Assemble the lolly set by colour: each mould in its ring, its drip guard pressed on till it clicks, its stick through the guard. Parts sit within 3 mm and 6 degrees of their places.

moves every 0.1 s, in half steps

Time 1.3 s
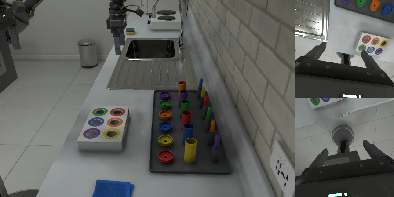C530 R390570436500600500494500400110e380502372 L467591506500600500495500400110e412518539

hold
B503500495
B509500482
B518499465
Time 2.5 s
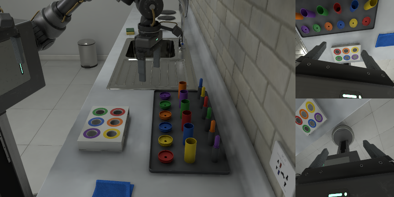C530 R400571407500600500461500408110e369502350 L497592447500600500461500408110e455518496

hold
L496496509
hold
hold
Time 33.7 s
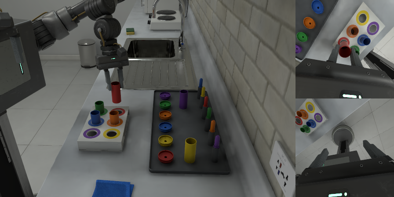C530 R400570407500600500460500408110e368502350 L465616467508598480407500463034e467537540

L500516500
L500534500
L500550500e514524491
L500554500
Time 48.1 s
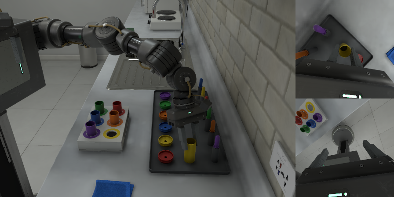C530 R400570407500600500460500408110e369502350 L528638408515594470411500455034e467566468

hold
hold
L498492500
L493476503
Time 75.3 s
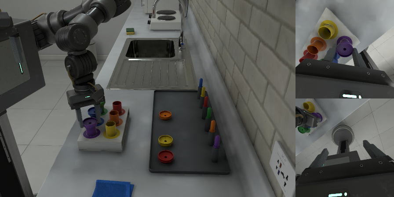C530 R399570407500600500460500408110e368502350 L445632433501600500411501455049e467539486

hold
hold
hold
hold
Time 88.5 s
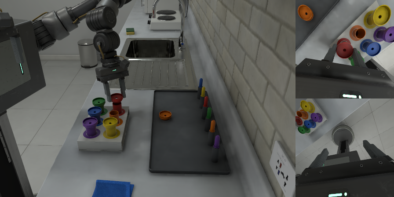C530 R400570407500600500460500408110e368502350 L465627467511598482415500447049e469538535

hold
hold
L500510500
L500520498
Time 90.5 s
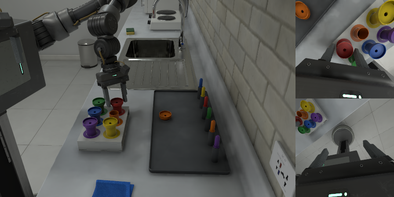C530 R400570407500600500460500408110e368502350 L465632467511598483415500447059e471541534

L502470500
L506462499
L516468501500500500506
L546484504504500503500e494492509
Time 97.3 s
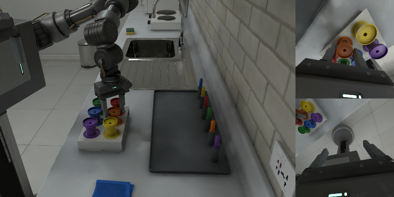C530 R400571407500600500460500408110e368502350 L464632450500600500415500447059e472541506

L498500502
hold
hold
hold
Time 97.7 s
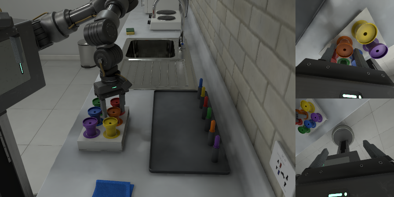C530 R400570407500600500460500408110e368502350 L464632450500600500415500447059e472541506

L500484500
L502468500
L508460500
L522462501498500500471
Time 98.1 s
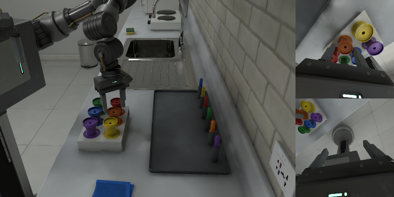C530 R400570407500600500460500408110e369502350 L465626450500600500415500447059e471538507

L560468498495502497500e492482519
L597472498491506494500e496488528
L623476497482510490500e501500543
L633478497473514484500e506514559
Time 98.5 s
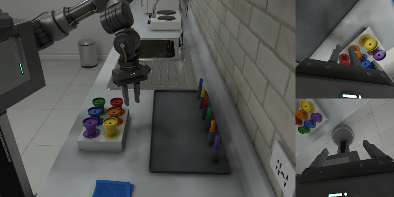C530 R400571407500600500460500408110e368502350 L484621449504600491413499451030e470535513

L641480499467516481500e509524565
L641480499465518482500e510530559
L640482497465518482500e512536550
L640484495465518482500e515542538
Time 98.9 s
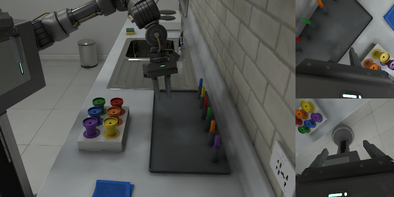C530 R400570407500600500460500408110e368502350 L512617448513593467407499463030e472541524

L640488497466516485500e514542519
L637492498470514488500
L633500497479510492500
L621508497
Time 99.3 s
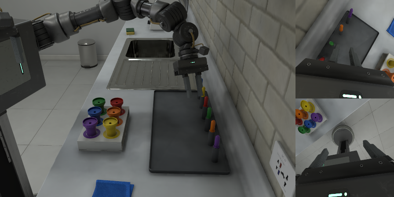C530 R400570407500600500460500408110e368502350 L539615448515585450404499471030e475549522

L593522495496500497500
L559530494
L529528498
L510518500
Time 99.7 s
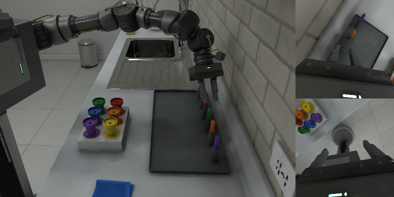C530 R400571407500600500460500408110e368502350 L550621448515585449404500471030e477557507

L502510500
L498504500
L498500498500500500500
hold
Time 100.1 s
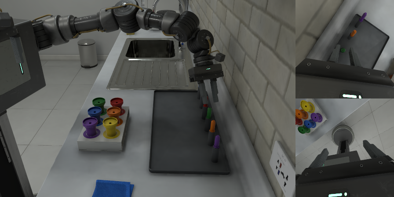C530 R400570407500600500460500408110e368502350 L550621448515585449404500471030e477558507

L500500500
L500510502
L500526500
L498542498
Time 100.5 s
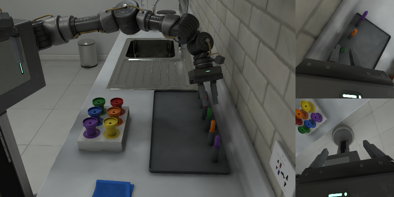C530 R400570407500600500460500408110e368502350 L550625448515585449404500471030e478559507

L498554498
L500548500
L500532502
L500512502
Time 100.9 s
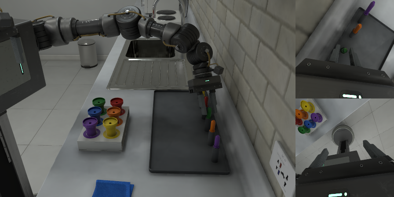C530 R400571407500600500460500408110e368502350 L550632448515585449404500471030e479565508

hold
L500500500
L500500500500500500480
hold
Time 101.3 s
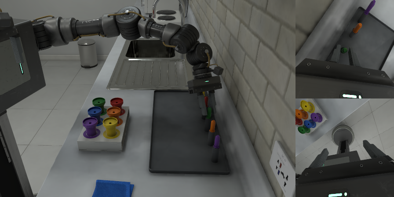C530 R400570407500600500460500408110e368502350 L550633448515585449404500471019e479565508

L500500500
hold
hold
hold
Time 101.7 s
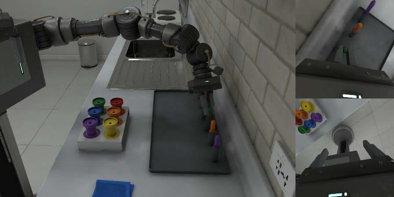C530 R400570407500600500460500408110e368502350 L550633448515585449404500471013e479565508

L500480500
L500458500
L500430500
L498418500e489448494
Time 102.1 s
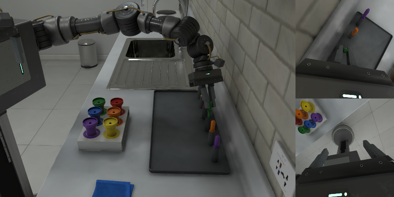C530 R400571407500600500460500408110e368502350 L550624448515585449404500471013e478561507

L498422500
L489444502
L464464507500504500500
L432472514500508500500
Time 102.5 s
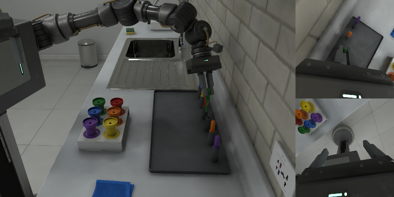C530 R400571407500600500460500408110e368502350 L546613448515585449404500472013e476552510

L395474521500518500500
L372476524500528500500
L360480526500536500500e474470607
L358484525500540502500
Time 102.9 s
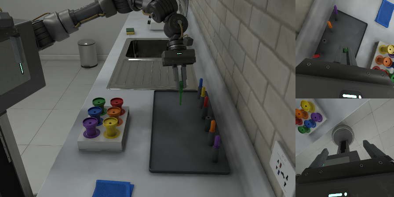C530 R400570407500600500460500408110e368502350 L521608453506585447400501491013e472545533

L360486524500542502500
L360488524500542502500
L360488526502542502500e473488562
L357488527502542502500e472486553
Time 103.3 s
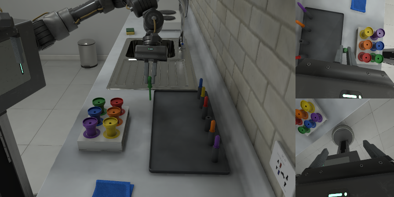C530 R400571407500600500460500408110e368502350 L497606457493585447401501516013e467543548

L355488527502542502500e474490548
L358490525500540502500e474492544
L360492526500534502500
L366494525500526502500
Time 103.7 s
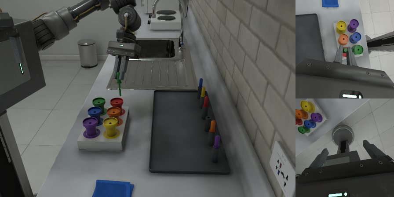C530 R400570407500600500460500408110e368502350 L465604464478585452410501543013e461541558

L381500522500516502500
L400506518
L434514511
L464522507
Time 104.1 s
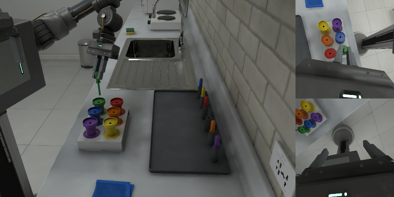C530 R400570407500600500460500408110e368502350 L447606467476585453412501547013e459542563

L485522501e502504498
L496516499
L500508500
hold
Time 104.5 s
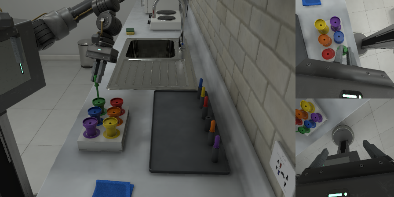C530 R400571407500600500460500408110e369502350 L446609467475585453412500547013e459543563

hold
hold
hold
L500512498
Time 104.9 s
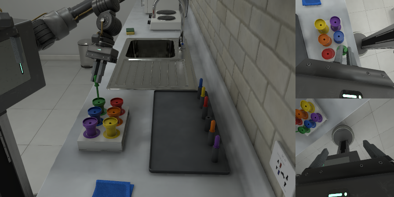C530 R400570407500600500460500408110e369502350 L446609467475585453412500547013e459543563

L500524500
L500528500
L500522500
hold
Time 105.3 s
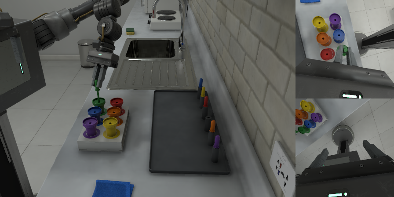C530 R400570407500600500460500408110e369502350 L447614467475585453412500547013e461546563

hold
hold
L500516500
L500534500
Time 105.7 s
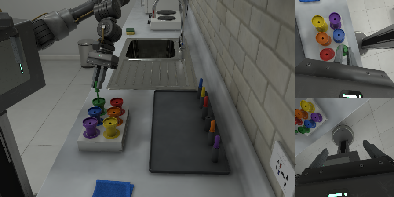C530 R400570407500600500460500408110e369502350 L446616467475585453412500547013e461546563

L500550500
L500556500
L500546500
L500528500
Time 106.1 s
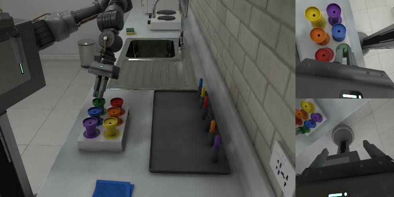C530 R400570407500600500460500408110e369502350 L447625467475585453412500547013e464552561

Le501498496
L500504502500500500510
L500500500500500500509
hold
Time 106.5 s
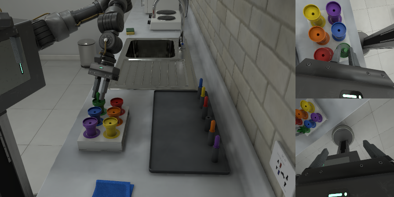C530 R400570407500600500460500408110e369502350 L447626467475585453412500547022e464552561

hold
hold
hold
L498482500
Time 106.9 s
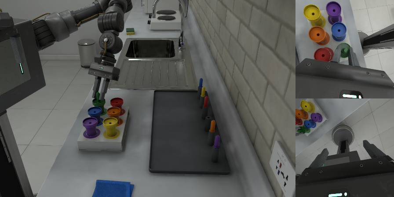C530 R400570407500600500460500408110e369502350 L447626467475585453412500547022e464552561

L500464500
L500450500
L504450503
L519460508
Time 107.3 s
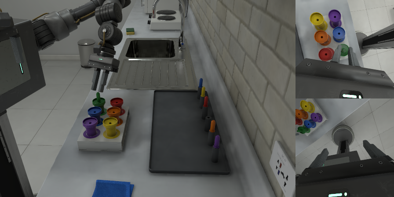C530 R400570407500600500460500408110e369502350 L447617467475585453412500547022e462548562

L543474517500498500508
L577486531500490500500
L606492541500482500500e481508531
L621496548500472500500
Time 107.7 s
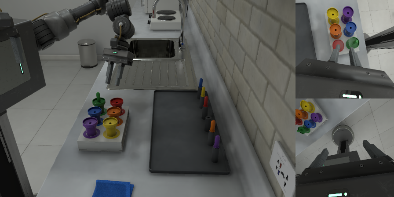C530 R400571407500600500460500408110e369502350 L461614472478584451409500542030e459549568

L627500549502464500500
L625502549502460500500
L629502549502456498500
L631504550500456498500e500506502
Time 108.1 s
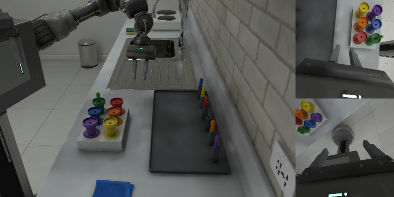C530 R400570407500600500460500408110e368502350 L489614484493585447401500513030e457552571

L629504549500458498500e503502496
L630504552500456498500e508500489
L629506549502456498500
L631506550500458498500
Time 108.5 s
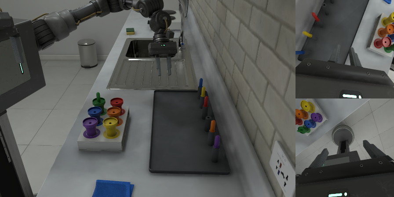C530 R400570407500600500460500408110e369502350 L515615494508585448401500483030e458552570

L631508550500460498500
L629508549500468500500
L625510549502476500500
L616514543502486498500
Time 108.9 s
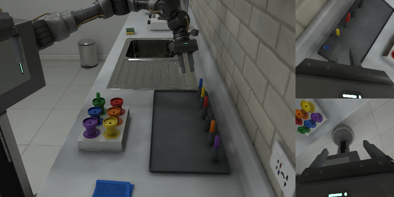C530 R400570407500600500460500408110e369502350 L537616503517585450406499465030e465553560

L599516535
L572518525
L548520516
L523518507
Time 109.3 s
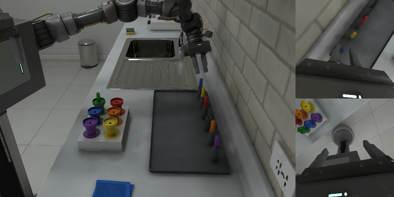C530 R400571407500600500460500408110e369502350 L554620509519585451407499463030e473556544

L507514504
L500508500
hold
hold
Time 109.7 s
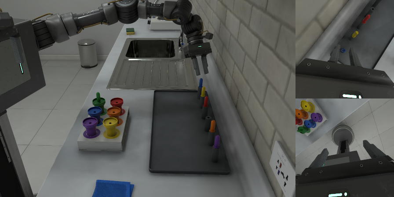C530 R400570407500600500460500408110e369502350 L554622509519585451407500463030e473558543

hold
L498516500
L498534500
L498550502
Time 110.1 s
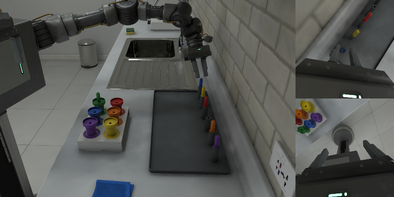C530 R400570407500600500460500408110e369502350 L554626509519585451407500463030e474559544

L498552500
L500538500
L500520500
L500508500
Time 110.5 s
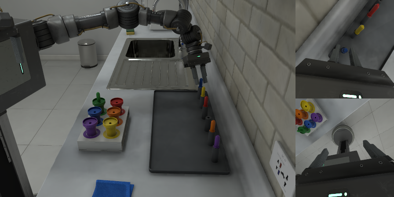C530 R400570407500600500460500408110e369502350 L554633509519585451407500463030e474564545

hold
hold
L500498500500500500480
hold
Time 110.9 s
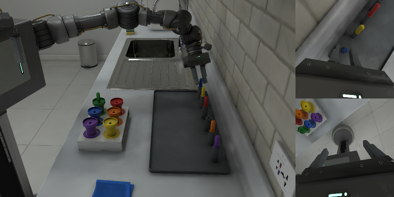C530 R400570407500600500460500408110e369502350 L554633509519585451407500463029e474564545

hold
hold
hold
hold
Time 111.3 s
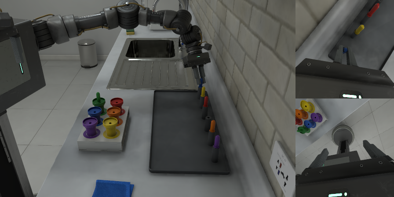C530 R400570407500600500460500408110e369502350 L554633509519585451407500463013e474564545

L500482500
L500462500
L498434500
L498418500
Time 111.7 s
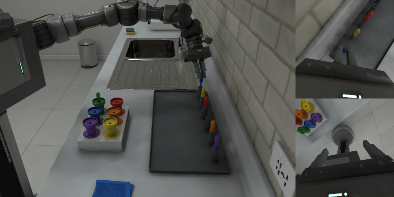C530 R400570407500600500460500408110e369502350 L554624509520585451407500463013e474560544

L498422500
L495444497
L478462487
L454474474500502500500
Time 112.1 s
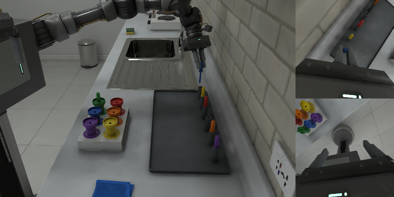C530 R400571407500600500460500408110e369502350 L552614508520585451407500463013e472553543

L421478459500508500500
L397478446498514500500
L384478437498520500500e461488569
L383484433500524502500
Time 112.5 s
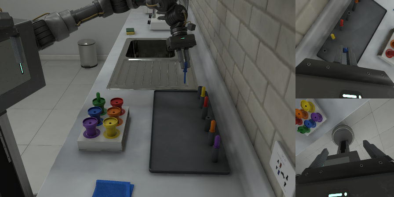C530 R400570407500600500460500408110e369502350 L531609497515585449404501472013e464551560

L381488432500526502500
L381488432500526502500
L379490434500528502500
L381490434500528502500
